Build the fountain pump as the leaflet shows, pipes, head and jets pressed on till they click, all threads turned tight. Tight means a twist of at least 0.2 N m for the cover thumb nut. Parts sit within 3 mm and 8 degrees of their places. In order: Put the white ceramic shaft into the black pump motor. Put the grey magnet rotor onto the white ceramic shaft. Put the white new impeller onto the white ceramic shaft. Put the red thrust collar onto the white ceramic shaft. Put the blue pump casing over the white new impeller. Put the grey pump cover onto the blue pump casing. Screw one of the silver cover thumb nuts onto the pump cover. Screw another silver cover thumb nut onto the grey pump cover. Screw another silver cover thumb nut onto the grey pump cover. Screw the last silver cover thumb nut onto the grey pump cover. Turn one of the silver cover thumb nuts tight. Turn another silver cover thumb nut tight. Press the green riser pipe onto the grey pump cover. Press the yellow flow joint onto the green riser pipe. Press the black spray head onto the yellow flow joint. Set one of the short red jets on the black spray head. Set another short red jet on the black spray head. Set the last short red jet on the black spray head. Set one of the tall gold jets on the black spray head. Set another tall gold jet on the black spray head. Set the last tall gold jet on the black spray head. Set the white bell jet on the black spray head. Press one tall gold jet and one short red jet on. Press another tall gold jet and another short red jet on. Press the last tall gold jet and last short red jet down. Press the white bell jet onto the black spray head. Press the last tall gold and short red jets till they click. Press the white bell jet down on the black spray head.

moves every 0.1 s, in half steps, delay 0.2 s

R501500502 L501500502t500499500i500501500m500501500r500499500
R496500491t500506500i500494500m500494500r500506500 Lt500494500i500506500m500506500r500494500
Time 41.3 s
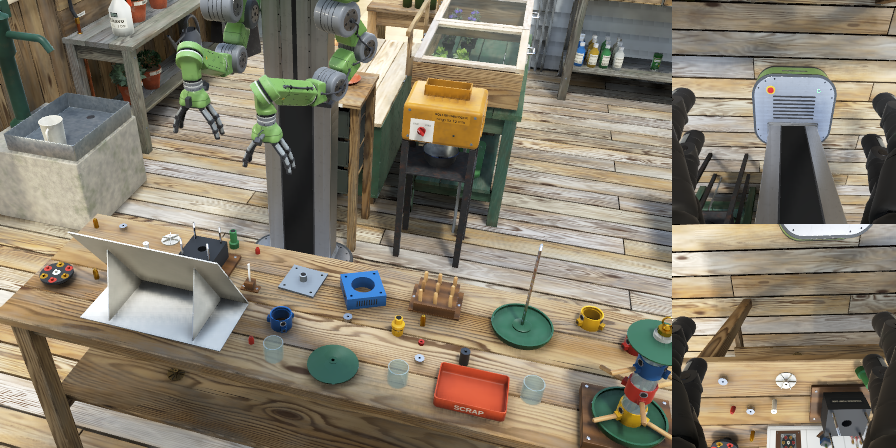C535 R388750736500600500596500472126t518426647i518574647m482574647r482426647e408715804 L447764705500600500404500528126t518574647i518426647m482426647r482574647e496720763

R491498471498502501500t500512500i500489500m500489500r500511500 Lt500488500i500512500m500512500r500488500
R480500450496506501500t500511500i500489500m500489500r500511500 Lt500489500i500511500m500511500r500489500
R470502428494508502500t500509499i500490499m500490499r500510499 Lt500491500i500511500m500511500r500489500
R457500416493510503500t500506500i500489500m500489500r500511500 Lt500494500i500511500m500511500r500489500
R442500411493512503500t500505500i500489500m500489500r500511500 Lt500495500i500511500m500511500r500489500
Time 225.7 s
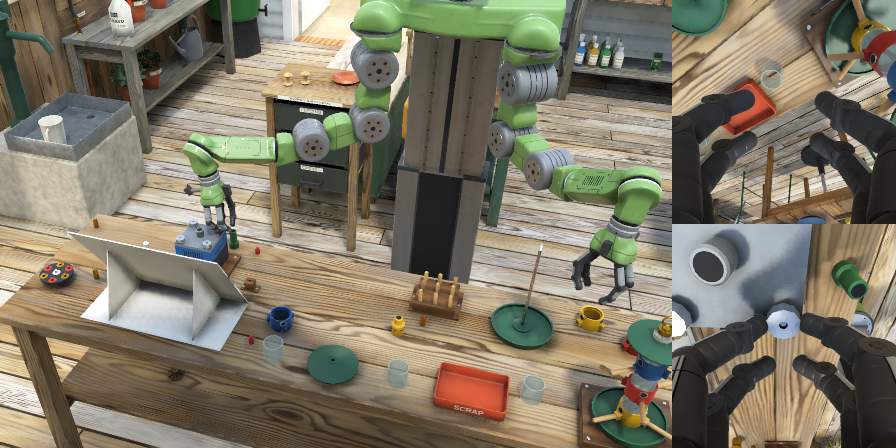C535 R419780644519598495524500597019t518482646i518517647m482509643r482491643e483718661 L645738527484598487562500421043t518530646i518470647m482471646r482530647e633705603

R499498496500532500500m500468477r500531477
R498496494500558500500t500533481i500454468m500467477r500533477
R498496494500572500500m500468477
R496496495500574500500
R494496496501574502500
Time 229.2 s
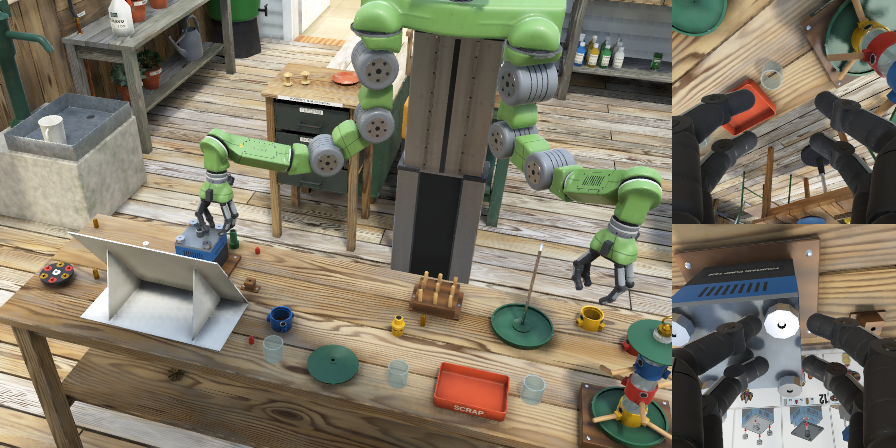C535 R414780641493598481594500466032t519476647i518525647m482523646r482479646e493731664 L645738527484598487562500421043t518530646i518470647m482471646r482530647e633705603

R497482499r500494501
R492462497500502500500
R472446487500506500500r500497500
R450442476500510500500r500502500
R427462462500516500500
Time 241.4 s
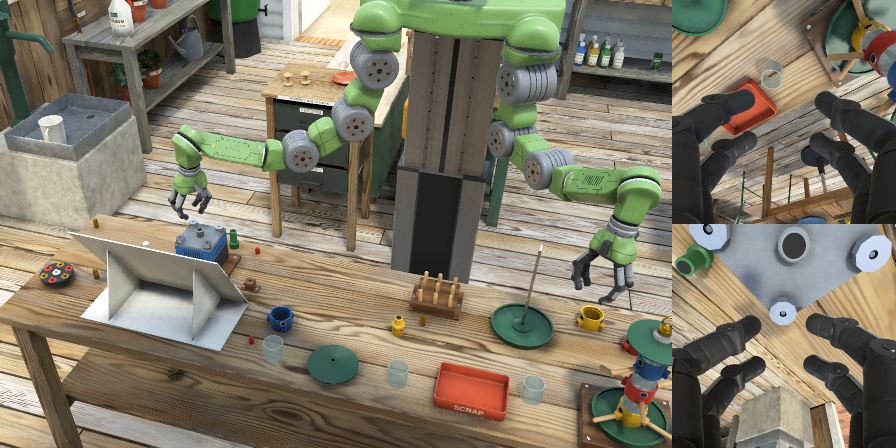C535 R395769650486598515428500430032t518476647i518524647m482523646r482476647e478725657 L645738527484598487562500421043t518530646i518470647m482471646r482530647e633705603

R522494453499432498500
R521498455499432498500
R521498455500430500500
R521504455500430500500e518498495 Le499502498
R519508456500434500500
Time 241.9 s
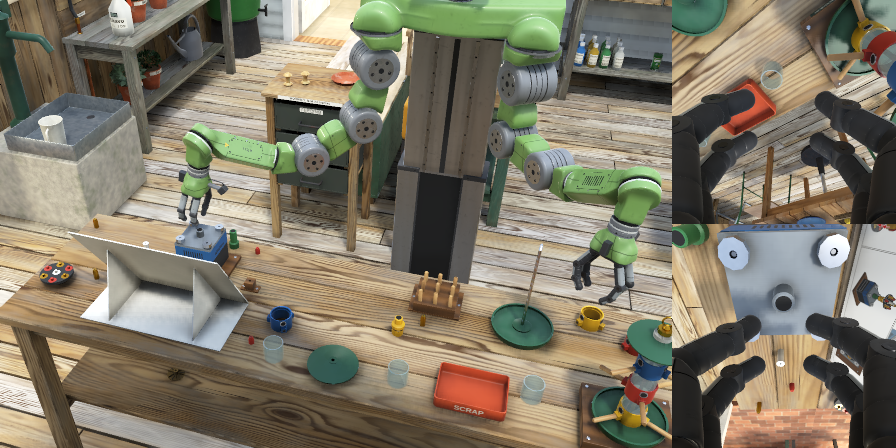C535 R400767636480598503486500401032t518476647i518524647m482524646r482476647e484727656 L645738527484598487562500421043t518530646i518470647m482471646r482530647e633705603

R518524459498440501500
R517538466497448499500
R512536476499462498500
R509530484500476500500
R505530492498488501500
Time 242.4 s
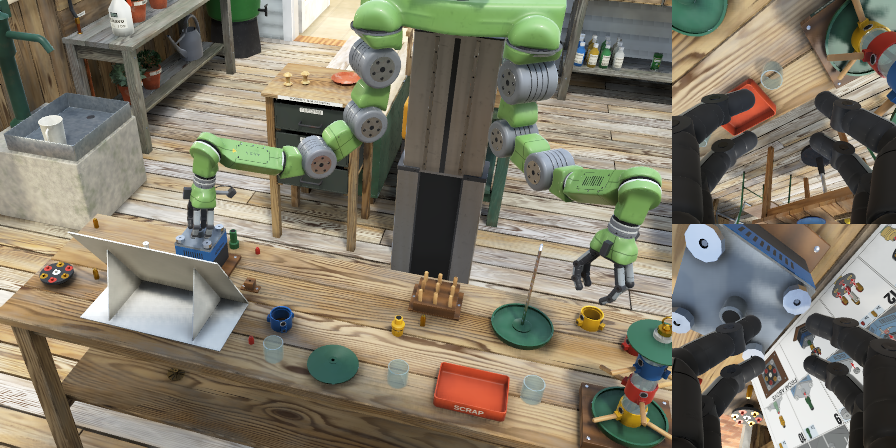C535 R405773625482598492541500409032t518476647i518524647m482524646r482476647e487728655 L645738527484598487562500421043t518530646i518470647m482471646r482530647e633705603

R504532499
R501518502
hold
hold
hold
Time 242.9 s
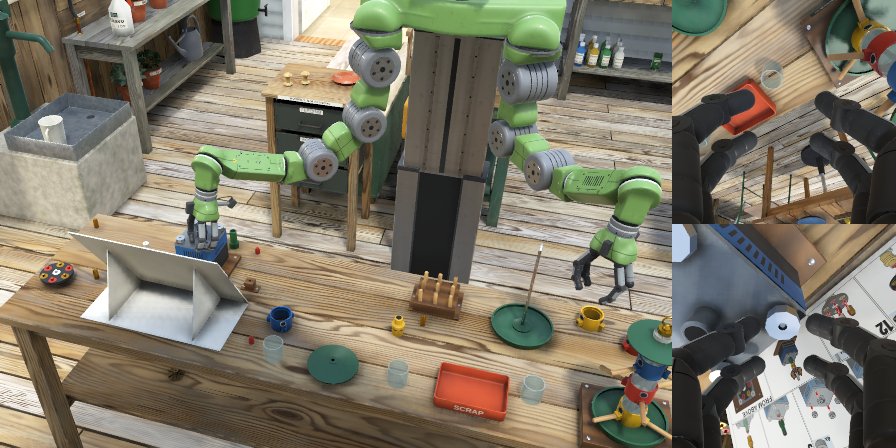C535 R405780623482598490548500412032t518476647i518524647m482524646r482476647e488730655 L645738527484598487562500421043t518530646i518470647m482471646r482530647e633705603

hold
R500498504502528499500t500503500i500497500m500498500r500503500
R498498507502552499500t500509500i500492500m500492500r500508500
R498498507501538502500t500512500i500488500m500488500r500512500
R500498504501514502500t500506500i500494500m500495500r500505500
Rt500509496i500486494m500489495r500512495
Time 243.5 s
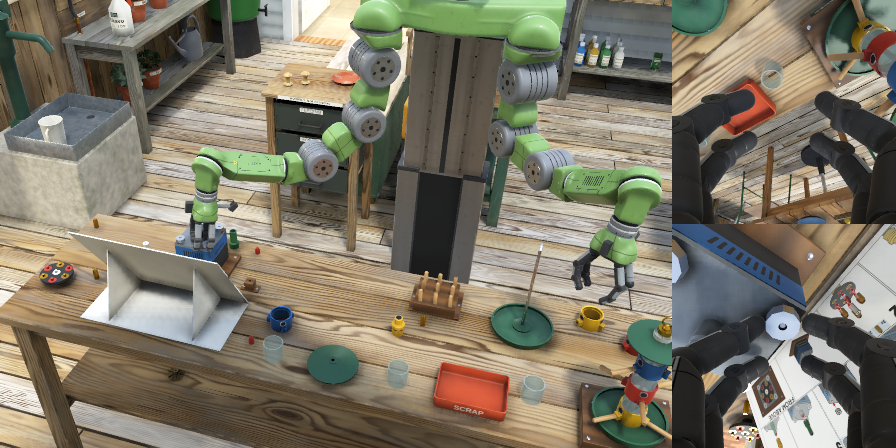C535 R405780624480598496524501403022t518482648i518520648m482515647r482485647e488730654 L645738527484598487562500421043t518530646i518470647m482471646r482530647e633705603

R501500502500504500500t500522487i500467481m500473483r500527483
R500500504500530500500t500534478i500454467m500461471r500539470
R499498509500558500500m500469477r500531476
R502496510500572500500t501535479i500453468m500468477r500532477
R502496512500574500500t501534480i500454469m500468478r500532478
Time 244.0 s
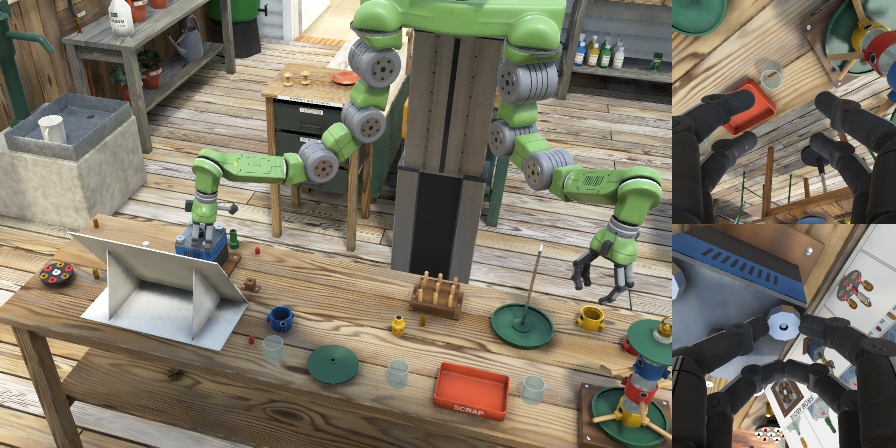C535 R405781625480598500502501400017t518484645i518517645m482505640r482496640e488730653 L645738527484598487562500421043t518530646i518470647m482471646r482530647e633705603

R504496511498574501500
R506496510500574500500
R508496510500574500500
R507496508500570500500
R505496507500544500500
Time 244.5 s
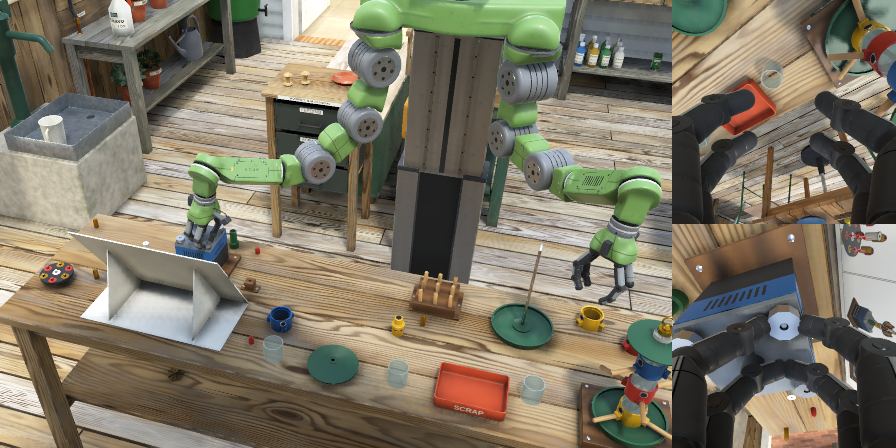C535 R406781628486598514432501427017t518484645i518517645m482505641r482496641e485729651 L645738527484598487562500421043t518530646i518470647m482471646r482530647e633705603

hold
hold
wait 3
R501494502
hold
hold
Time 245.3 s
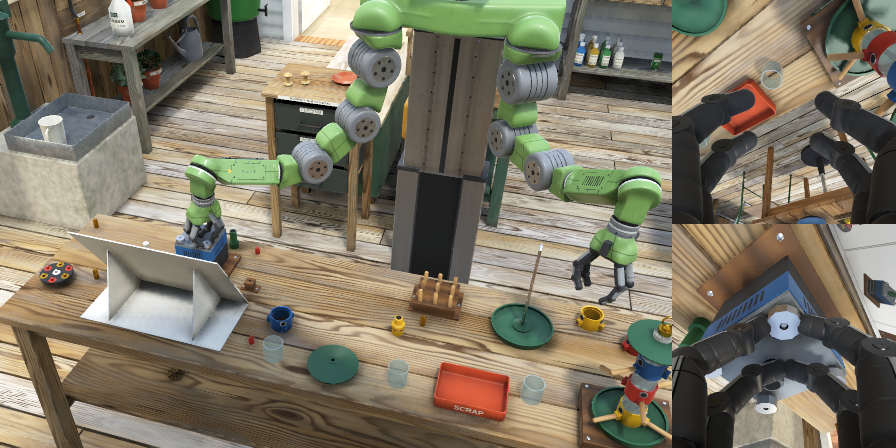C535 R406781628488598516424501435017t518484646i518517645m482505641r482496641e484729650 L645738527484598487562500421043t518530646i518470647m482471646r482530647e633705603

Rt500518492i500474488m500482490r500518490
Rt500501500i500499500m500499500r500501500
Rt500499500i500501500m500501500r500499500
Rt500499500i500501500
Rt500499499i500501499m500501499r500499499
Rt500498500i500502500m500502500r500498500
Rt501491499i500509500m500513502r500486502
Rt501486500i500514501m500521504r500478504
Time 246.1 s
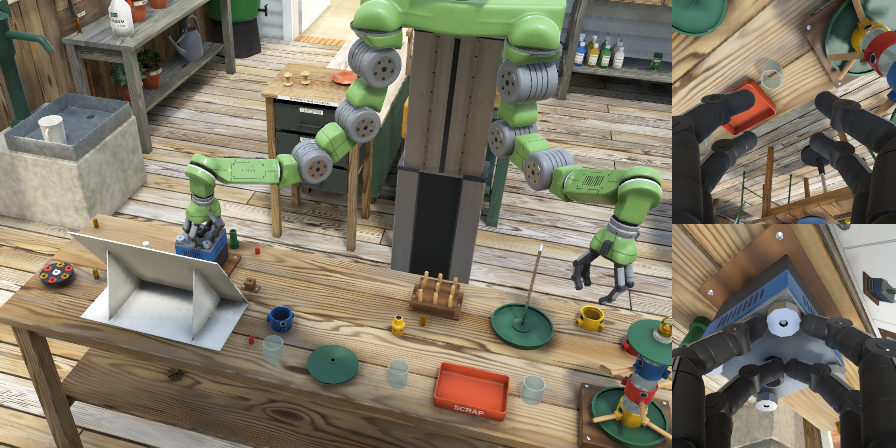C535 R406780629488598516423501436024t518480646i518520646m482508642r482493642e484728650 L645738527484598487562500421043t518530646i518470647m482471646r482530647e633705603

Rt500483501i500518501m500526504r500474504
Rt500488501m500521503r500479503
Rr500487501
Rm500506500
Rt500499500
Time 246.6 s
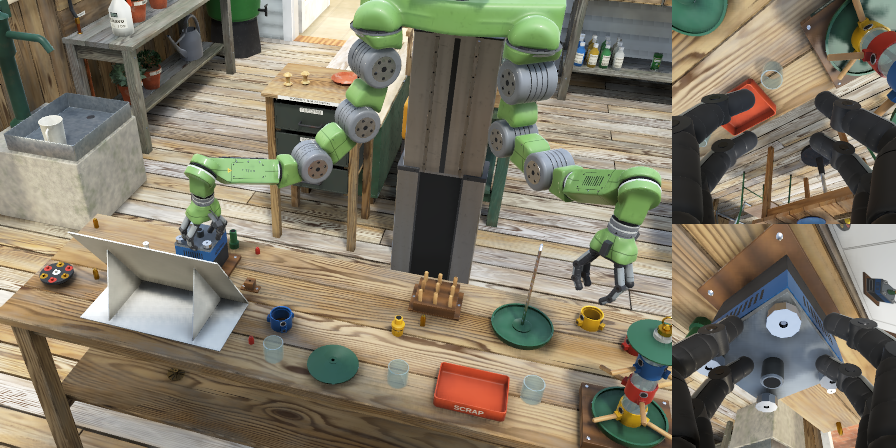C535 R406780628488598516423501436062t518461647i518539647m482537647r482463647e484728650 L645738527484598487562500421043t518530646i518470647m482471646r482530647e633705603

hold
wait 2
R503486503
R504466505500496500500
R505452513500482500500
R510450526500460500500
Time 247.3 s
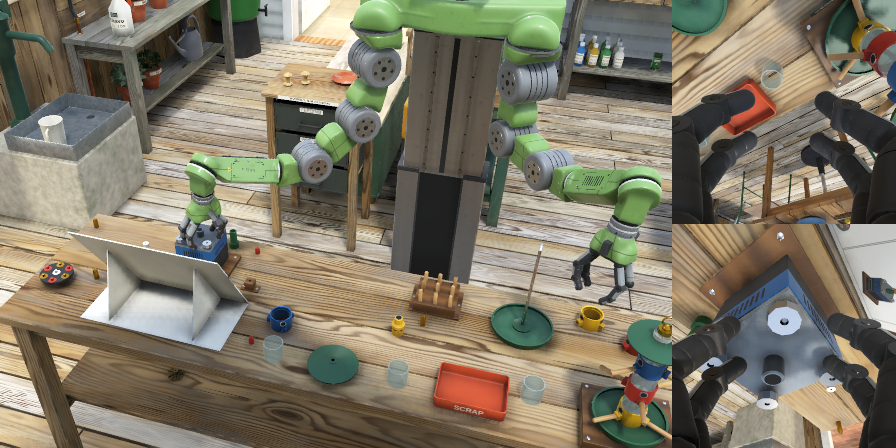C535 R406777629487598516424501435063t518460647i518540647m482540646r482460647e484728650 L645738527484598487562500421043t518530646i518470647m482471646r482530647e633705603

R517462538500444500500
R519480544500434500500
R517494545500428500500
R517500545500428500500
R517502545502430499500
